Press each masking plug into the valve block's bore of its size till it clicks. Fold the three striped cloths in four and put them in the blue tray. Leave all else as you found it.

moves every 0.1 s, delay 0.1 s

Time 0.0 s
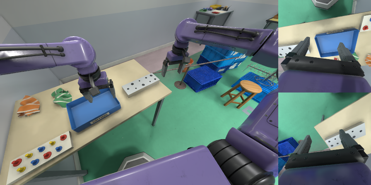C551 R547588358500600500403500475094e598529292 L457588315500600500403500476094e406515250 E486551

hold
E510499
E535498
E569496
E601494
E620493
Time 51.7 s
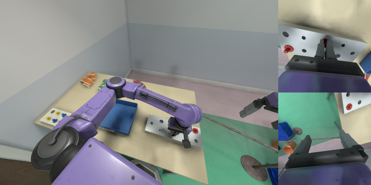C548 R621590292500600500412500547094e614530208 L547634294500600500404500527009e472581332 E528548

hold
L500500500
L500501500
L500502500
L500503500
L500503500
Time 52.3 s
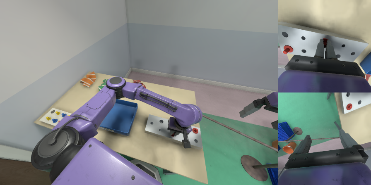C548 R621590292500600500412500547094e614530209 L547635294500600500404500527011e472581332 E528548

L500503500
L500503499
L500504500
L500506500e499506500
L500507500e498509500
L500508500
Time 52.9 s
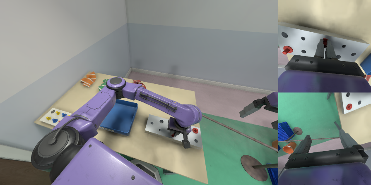C548 R621589292500600500412500547094e614530209 L547635294500600500404500527011e472581332 E528548

L499509500
L499510500
L499512500
L499513500
L499514500
L499514499
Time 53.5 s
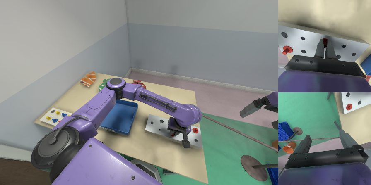C548 R621589292500600500412500547094e614530209 L547635295501600500404500527011e472582332 E528548

L499516499
L499517499
L500501500
hold
hold
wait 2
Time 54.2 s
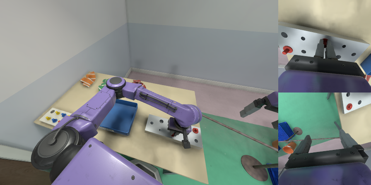C548 R621589292500600500412500547094e614530208 L547635294500600500404500527011e472581332 E528548

hold
L499500499
L499499499
L499498499
hold
L499497499
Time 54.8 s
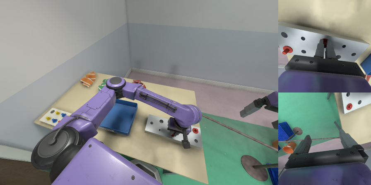C548 R621589292500600500412500547094e614530208 L547635294500600500404500527011e471581332 E528548

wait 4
L499499499500500500500
hold
hold
hold
L500500500
hold
hold
hold
L499500500500500500515
hold
